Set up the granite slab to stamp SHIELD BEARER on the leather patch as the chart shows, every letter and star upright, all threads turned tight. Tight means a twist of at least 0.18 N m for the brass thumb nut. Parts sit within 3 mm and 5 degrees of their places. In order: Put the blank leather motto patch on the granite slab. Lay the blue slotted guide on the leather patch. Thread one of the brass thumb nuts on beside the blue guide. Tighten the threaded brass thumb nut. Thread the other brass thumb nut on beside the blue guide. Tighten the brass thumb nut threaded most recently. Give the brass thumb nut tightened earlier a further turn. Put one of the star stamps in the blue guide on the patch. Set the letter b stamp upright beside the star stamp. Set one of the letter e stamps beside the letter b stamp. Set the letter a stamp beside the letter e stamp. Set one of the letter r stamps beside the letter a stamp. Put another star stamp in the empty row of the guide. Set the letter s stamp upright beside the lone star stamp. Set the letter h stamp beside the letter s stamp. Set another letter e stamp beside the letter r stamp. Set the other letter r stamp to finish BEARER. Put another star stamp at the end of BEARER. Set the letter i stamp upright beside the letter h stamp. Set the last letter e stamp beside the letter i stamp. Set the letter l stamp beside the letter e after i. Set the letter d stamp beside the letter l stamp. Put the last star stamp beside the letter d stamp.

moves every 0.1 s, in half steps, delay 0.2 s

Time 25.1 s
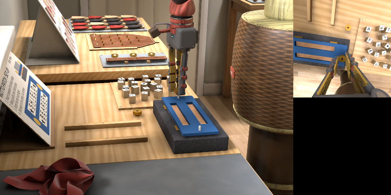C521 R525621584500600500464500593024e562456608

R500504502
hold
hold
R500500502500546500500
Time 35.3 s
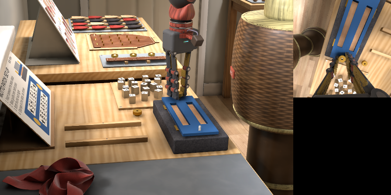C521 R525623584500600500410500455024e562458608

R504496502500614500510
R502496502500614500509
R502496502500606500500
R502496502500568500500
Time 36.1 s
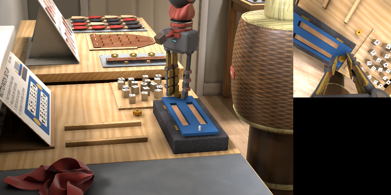C521 R525622584500600500429500571033e562458608

R502496502
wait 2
R502496502500454500500
R502496502500408500500
R502496502500388500500
R502498502500386500500
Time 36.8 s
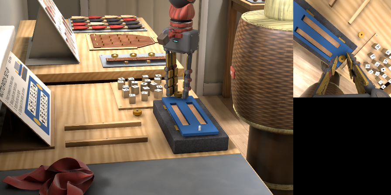C521 R525622584500600500415500553033e562458608

R502498502500386500500
R502498502500386500500
R502496502500386500500
R502496502500386498500
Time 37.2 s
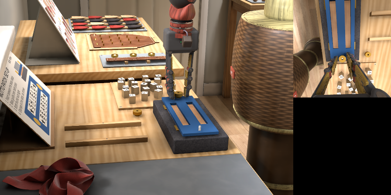C521 R525622584499600500407500463033e562458608

R502496502500386498500
R500496502498386500500
R500496502498386500500
R502496502500388500500
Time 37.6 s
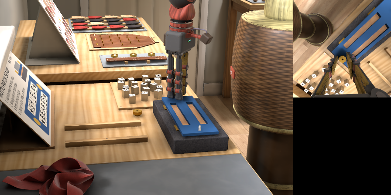C521 R525622584500600500456500410033e562458608

R502498502500388500500
R502498502500386500500
R502496502500386500500
R502496502500386500500
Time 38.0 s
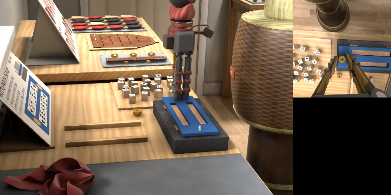C521 R525622584500600500537500407033e562458608

R502496502500386500500
R502498502500386500500
R502496500500386500500
R502496502500386500500
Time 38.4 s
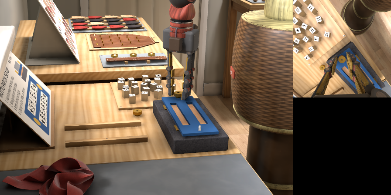C521 R525622584500600500594500466033e562458608

R500496502500386500500
R500498502500386500500
R502498502500386500500
R502496502500386500500
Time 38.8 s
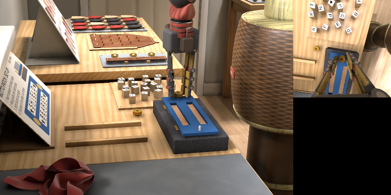C521 R525622584500600500588500547033e562458608

R502496502500388500500
R502496502500388500500
R502496502500386498500
R502496500498394498500
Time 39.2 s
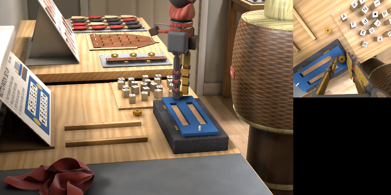C521 R525622584500600501515500599033e562458608

R502498500498432500500
R502498502
R502496502500496500500
R502496502500500500486
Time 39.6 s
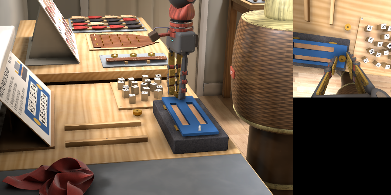C521 R525623584500600500464500593033e562458608

hold
hold
hold
hold
hold
